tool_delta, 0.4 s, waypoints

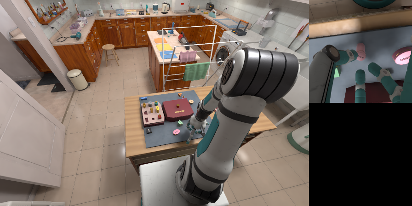R 277 747 400, 0 100 0, -63 0 78, 27, tips 0 -21 146, 113 -37 129, 13 17 147, -13 17 147, -110 -36 132. Base. Camera 839, 0 75 66, 100 0 0

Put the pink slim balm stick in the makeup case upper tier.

R499500529500500500495t500503500i500500500m498498500r503496500l496499496 B500500500
